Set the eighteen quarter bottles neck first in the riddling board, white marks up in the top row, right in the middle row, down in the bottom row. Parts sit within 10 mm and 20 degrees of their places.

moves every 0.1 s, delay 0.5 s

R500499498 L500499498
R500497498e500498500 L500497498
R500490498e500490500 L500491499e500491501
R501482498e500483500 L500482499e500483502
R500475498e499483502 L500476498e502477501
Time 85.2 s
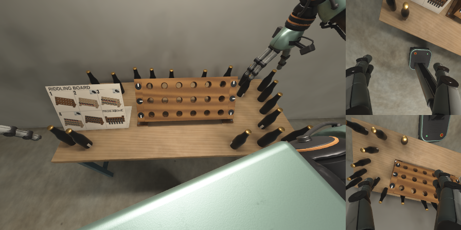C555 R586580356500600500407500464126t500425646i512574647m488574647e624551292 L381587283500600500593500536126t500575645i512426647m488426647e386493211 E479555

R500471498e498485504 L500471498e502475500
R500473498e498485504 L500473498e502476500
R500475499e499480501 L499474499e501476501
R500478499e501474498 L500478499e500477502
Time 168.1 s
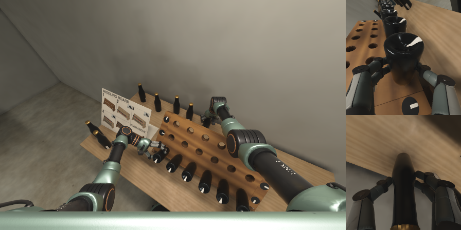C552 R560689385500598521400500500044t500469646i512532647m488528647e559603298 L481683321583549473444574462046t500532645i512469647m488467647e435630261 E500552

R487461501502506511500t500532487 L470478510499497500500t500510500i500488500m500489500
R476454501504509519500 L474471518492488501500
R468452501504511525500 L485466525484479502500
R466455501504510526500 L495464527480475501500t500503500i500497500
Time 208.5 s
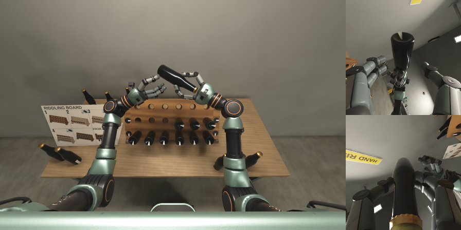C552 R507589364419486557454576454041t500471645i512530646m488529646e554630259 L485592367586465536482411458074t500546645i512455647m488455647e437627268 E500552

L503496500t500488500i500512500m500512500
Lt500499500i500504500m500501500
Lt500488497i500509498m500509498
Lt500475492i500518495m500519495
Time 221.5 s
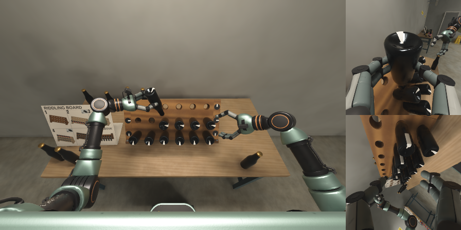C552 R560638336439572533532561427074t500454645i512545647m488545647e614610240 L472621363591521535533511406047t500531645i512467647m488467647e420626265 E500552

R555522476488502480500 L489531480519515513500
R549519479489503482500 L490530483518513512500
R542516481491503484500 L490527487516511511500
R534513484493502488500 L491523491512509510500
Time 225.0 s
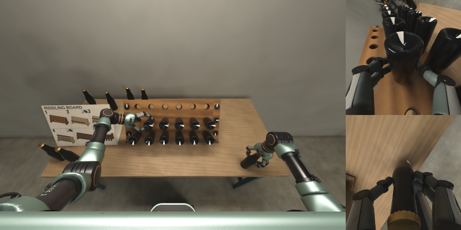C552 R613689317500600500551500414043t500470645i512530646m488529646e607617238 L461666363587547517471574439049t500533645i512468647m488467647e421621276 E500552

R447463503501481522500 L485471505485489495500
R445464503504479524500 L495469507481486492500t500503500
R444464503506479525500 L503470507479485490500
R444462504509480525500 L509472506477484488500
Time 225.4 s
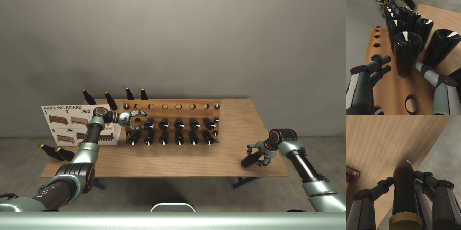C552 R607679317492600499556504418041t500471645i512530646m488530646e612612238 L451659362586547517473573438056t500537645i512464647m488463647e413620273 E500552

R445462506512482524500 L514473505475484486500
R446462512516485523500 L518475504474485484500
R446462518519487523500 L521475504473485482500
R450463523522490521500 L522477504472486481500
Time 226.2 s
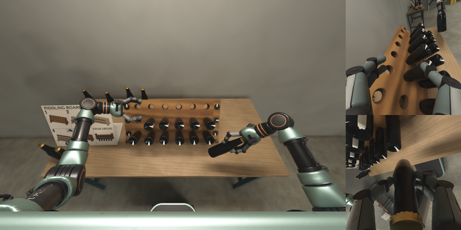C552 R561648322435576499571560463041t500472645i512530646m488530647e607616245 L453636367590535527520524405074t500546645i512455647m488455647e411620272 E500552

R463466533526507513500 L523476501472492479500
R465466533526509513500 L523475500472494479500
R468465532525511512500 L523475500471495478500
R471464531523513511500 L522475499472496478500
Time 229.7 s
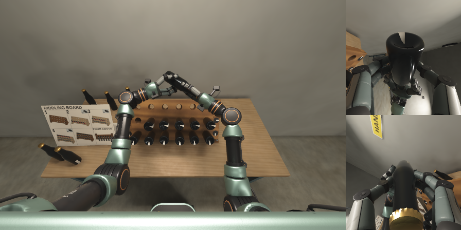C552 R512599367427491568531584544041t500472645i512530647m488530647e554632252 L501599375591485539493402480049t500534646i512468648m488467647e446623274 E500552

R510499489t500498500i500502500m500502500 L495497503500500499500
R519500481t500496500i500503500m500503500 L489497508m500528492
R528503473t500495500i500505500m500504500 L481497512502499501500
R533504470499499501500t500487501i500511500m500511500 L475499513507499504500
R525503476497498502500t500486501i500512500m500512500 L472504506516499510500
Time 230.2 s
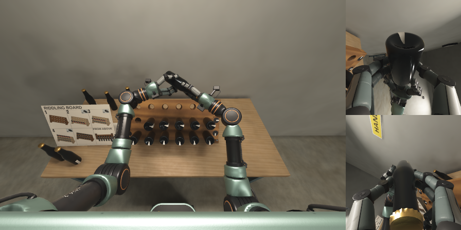C552 R512599366427491568531584544043t500471645i512531647m488531647e554632251 L501599376591486539493402480047t500532645i512469647m488468646e446623274 E500552

R514501486496497503500 L471510497524499515500
R504500494496497504500 L473514491528499517500
R500500497496497504500 L473516489530499518500
R499500498496497504500 L476514488530500517500
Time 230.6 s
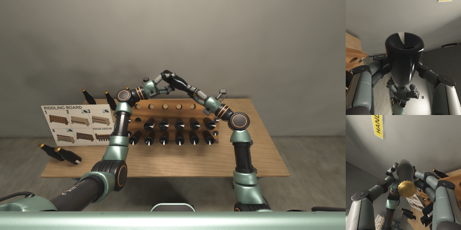C552 R521600358427491568531584544050t500467645i512534647m488534647e571633242 L495599380591486539494403478047t500532645i512468647m488467647e440621279 E500552

R500499498496496505500 L478514487530501518500
R499499499496496505500 L480514486529502518500
R499499499496496505500 L479515486529503517500
R498498500496496504500 L478515485530504517500
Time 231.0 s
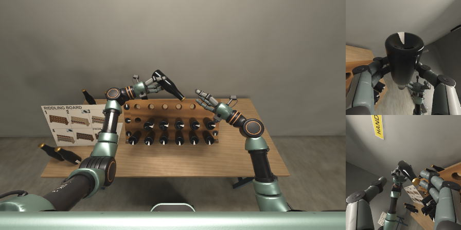C552 R527601353425492566525588540073t500455646i512545647m488545647e579631240 L484604379593493536515417446047t500532645i512468647m488467647e430621278 E500552

R498498500496496504500 L478515485530504518500
R498498500496497505500 L478515484530505518500
R498499499496497505500 L477516484529507518500
R498499499496496504500 L478517483529508517500
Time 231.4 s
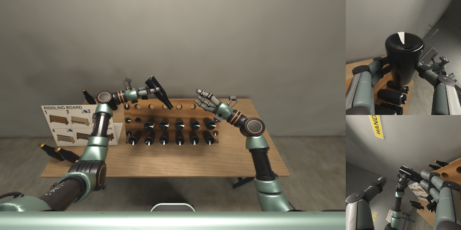C552 R526601353422491562517592535073t500455646i512545647m488545647e579631241 L474611374594502534531454417047t500532645i512468647m488467647e422621275 E500552

R498498500496496504500 L478517483529509517500
R498498501495495505500 L476520480528510518500
R498498500495495506500 L474522478527511518500
R498498500495495506500 L472530473526513518500
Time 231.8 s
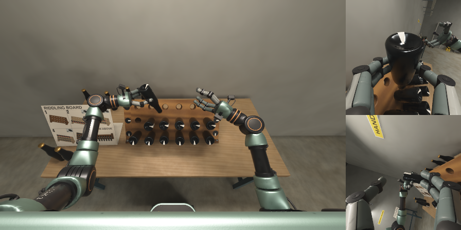C552 R526601354420489559509595530074t500455646i512545647m488545647e579631243 L465619368594513530531501405047t500532645i512469647m488467647e415622271 E500552

R497498500494494506500 L471535470524515518500
R498498500494494506500 L474538472519513516500
R499498500495495505500 L480535478514510513500
R499498500496496504500 L487530484509507511500
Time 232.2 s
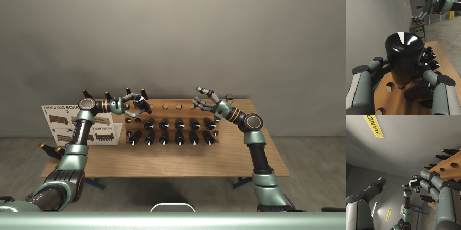C552 R524601354417487554500597524074t500455646i512545647m488545647e578630246 L455628361593526526512546412047t500532645i512469647m488468647e407621266 E500552

R500499500497497503500 L491522489506505508500
L496511494504502504500
hold
hold
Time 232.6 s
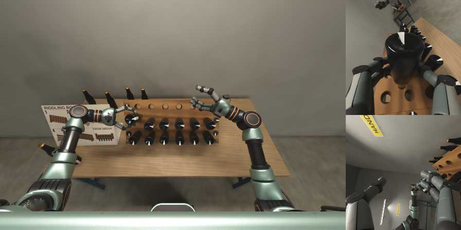C552 R523600355414484548490598515074t500455646i512545647m488545647e578630250 L444644350589541519482570431047t500532645i512469647m488468647e401621259 E500552

L500497498
hold
hold
hold
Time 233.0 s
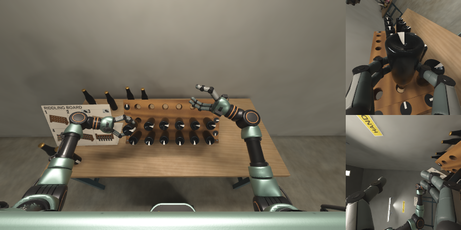C552 R523600355413483546486598511074t500455646i512545647m488545647e577630251 L440653346586548517472573438047t500532645i512469647m488468647e400621257 E500552

L501497499
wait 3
R501499499 L501500504500501500500
L502503510500502500500
L502508514
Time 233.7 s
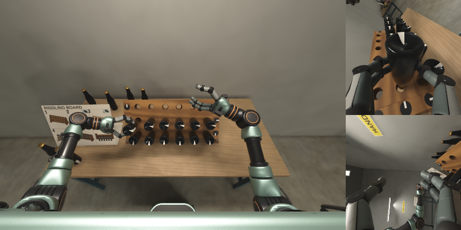C552 R523600355413483546486598512074t500455646i512545647m488545647e577630251 L440652346586548517472573438047t500532645i512469647m488468647e400621257 E500552

L501513517
R501499498 L500516520
L500517522
L500515520
L500513517
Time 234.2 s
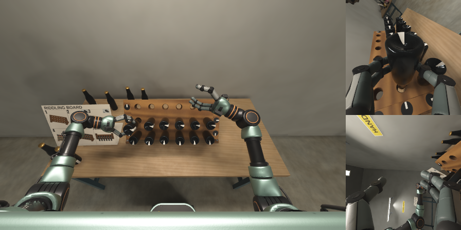C552 R523600355413483546487598512074t500455646i512545647m488545647e577630251 L440654349587548516471573438047t500532645i512469647m488468647e403621262 E500552

L501509512
R501499498 L501505507
hold
Lt500474492i500521495m500521495
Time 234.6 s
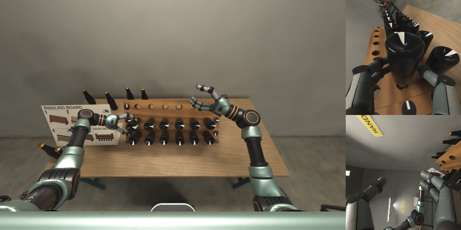C552 R523600355413483546487598512074t500455646i512545647m488545647e577630251 L440662359587547516471573438047t500532645i512469647m488468647e409617274 E500552

L500497500t500491498i500507499m500507499
L497495499t500501500i500499500m500499500
L488491497t500502500i500498500m500498500
L478485495t500502500i500496500m500496500
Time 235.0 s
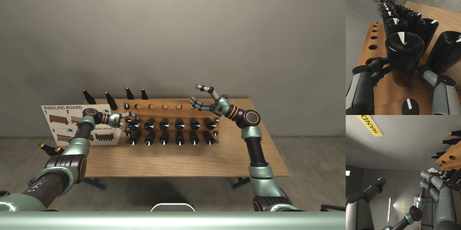C552 R523600355413483546487598512074t500455646i512545647m488545647e578630251 L440666363587548515471573438047t500532645i512469647m488468647e411614280 E500552

L468475493496498500500t500501500i500495500m500495500
L466467492491495498500t500510500i500488500m500489500
L477461494483489495500
L494459496476484492500t500507500
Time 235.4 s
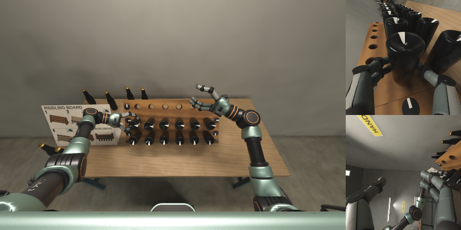C552 R523600355413483546486598512074t500455646i512545647m488545647e577630251 L439665363586548516471573438050t500535645i512468647m488467647e410614280 E500552

L509462498473483490500
L519466499472483487500
L524472499473484485500
L528473499473484484500
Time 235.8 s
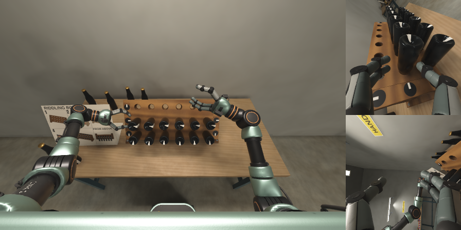C552 R523600355413483546486598512074t500455646i512545647m488545647e578630251 L427654361586548516476568430064t500541645i512460647m488460647e401611276 E500552

L529476498474485483500
L529477498474486483500
L529477497473487482500
L529477497473488481500
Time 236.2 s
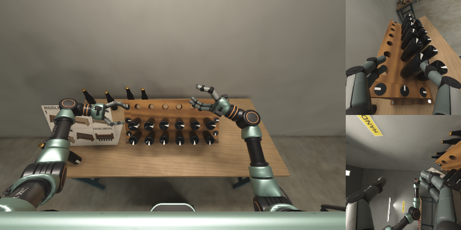C552 R523600355413483546486598512074t500455646i512545647m488545647e577630251 L431639361589541521505536407073t500546645i512455647m488456647e399614271 E500552

L527478497473489481500
L527478496473490480500
L525478495474492480500
L525478494474492479500
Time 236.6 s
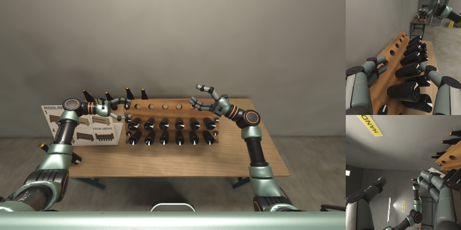C552 R523600355413483546486598512074t500455646i512545647m488545647e577630251 L443629361592529526529494405073t500546645i512455647m488456647e401618266 E500552

L523478494474493479500
L523478493473494478500
L521478494474496478500
L520478493475496478500
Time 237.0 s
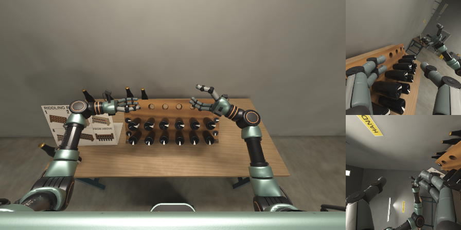C552 R523600355413483546486598512074t500455646i512545647m488545647e577630251 L455619360593514533535449421073t500546645i512455647m488456647e406622261 E500552

L518480493477497479500
L515482493480498481500
L511486495484499485500
L507489496489500489500
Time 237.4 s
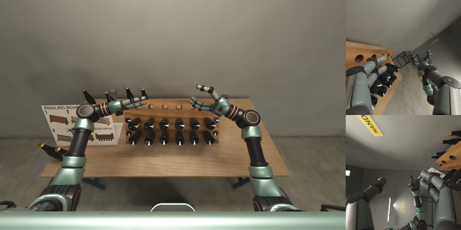C552 R523600355413483546486598512074t500455646i512545647m488545647e577630251 L464610358592499539520415451073t500546645i512455647m488456647e411626257 E500552

L503494497494500494500
hold
hold
hold
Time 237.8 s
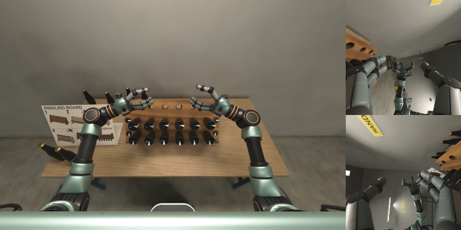C552 R523600355413483546486598512074t500455646i512545647m488545647e577630251 L471601356588486545494402481073t500546645i512455647m488456647e418630252 E500552

hold
L500500499
hold
hold
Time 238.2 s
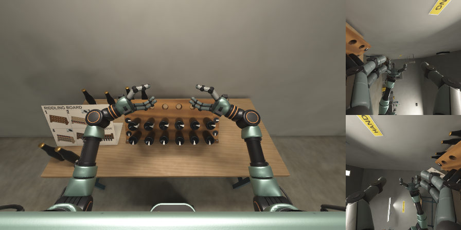C552 R523600355413483546486598512074t500455646i512545647m488545647e577630251 L473600355587483546487401489073t500546645i512455647m488456647e419630251 E500552

hold
B501503502
B503512507
B505524515
B508537522
L491501500 B510548529
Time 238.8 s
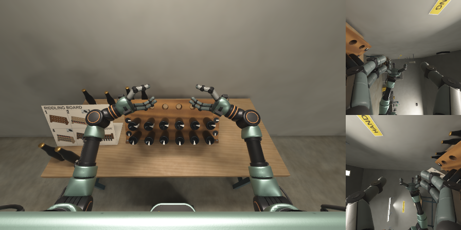C552 R523600355413483546486598512074t500455646i512545647m488545647e577630251 L472600355587483546487401489073t500546645i512455647m488456647e419630251 E500552

B512557534
B513562538
B513563538
B513563539
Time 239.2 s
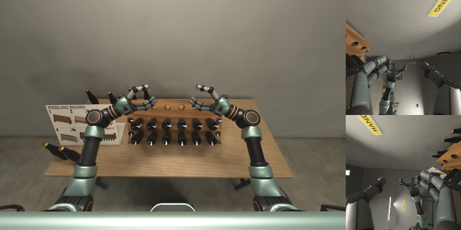C552 R522600356413482546486598512074t500455646i512545647m488545647e571630253 L472600356587484546488401489073t500546645i512455647m488456647e413630252 E500552

B512559536
B511552532
B510545528
B508534521
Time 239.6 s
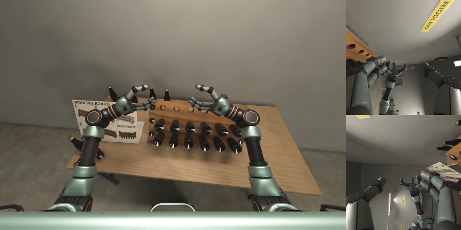C552 R523600355413483546487598512074t500455646i512545647m488545647e574630253 L472600355587483546487401489073t500546645i512455647m488456647e415630250 E500552

B505521513
hold
hold
hold
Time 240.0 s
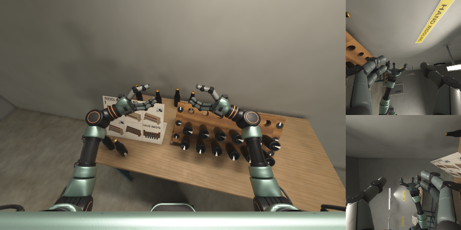C552 R523600355413483546487598512074t500455646i512545647m488545647e576630252 L473600355587483546487402489073t500546645i512455647m488456647e417630251 E500552

hold
hold
hold
hold
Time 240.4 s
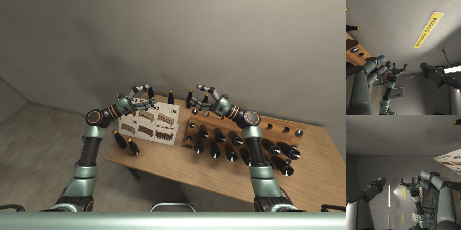C552 R524600355413483546487598512074t500455646i512545647m488545647e580630250 L474600355587483546487402489073t500546645i512455647m488456647e421630251 E500552

hold
hold
hold
L500500499500500501500
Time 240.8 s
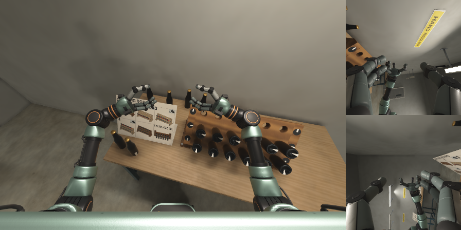C552 R523600355413483546486598512074t500455646i512545647m488545647e577630252 L472600356587483546487401489073t500546645i512455647m488456647e418630251 E500552

L498506499501500507500
L498513498503501514500
L497520497504501520500
L495526497504502526500
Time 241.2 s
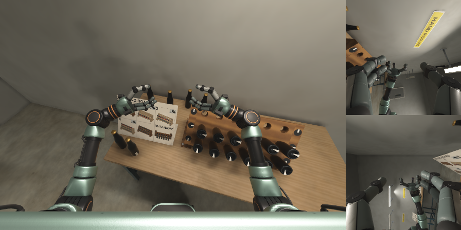C552 R523600355413483546486598512074t500455646i512545647m488545647e577630251 L472600355587483546487401489073t500546645i512455647m488456647e418630251 E500552

L492531496503502530500
L488535496502502533500
L484537495500502534500
L480538493497502534500
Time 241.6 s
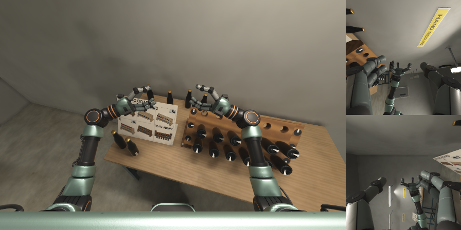C552 R523600355413483546486598512074t500455646i512545647m488545647e577630251 L472604355589494545501401486073t500546645i512455647m488456647e416629252 E500552

L476538492494501533500
L472539490492499533500
L468539488489496532500
L466539486486494530500
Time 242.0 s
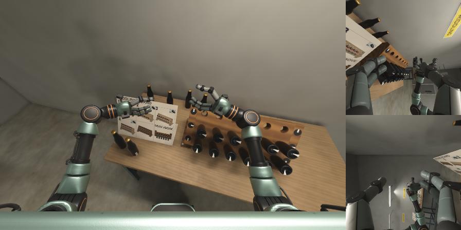C552 R523600355413483546486598512074t500455646i512545647m488545647e577630251 L468620354584532543543411482073t500546645i512455647m488456647e414628254 E500552

L464537483484491529500
L465534482483489527500
L469530481484488523500
L474525482486489519500
